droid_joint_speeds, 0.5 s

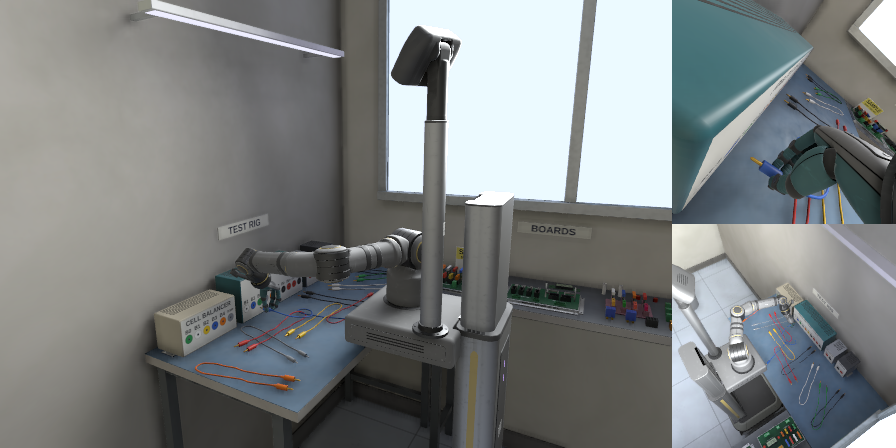R joints -71 88 -81 82 52 76 96, 505 110 47, 11 4 -99, -14 -99 -5, 7, tips 11 29 105, 18 48 106, 4 49 105. Torso joints 579. Base. Camera -378 1134 625, 50 -84 -22, -86 -51 -2

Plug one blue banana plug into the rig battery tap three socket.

[-0.11, -0.02, 0.00, 0.14, 0.01, -0.18, -0.14, 1.00, 0.000, 0.000, 0.000, 0.000, 0.000, 0.000, 0.000, 0.000, 0.000, 0.000, 0.000, 0.000, 0.000]
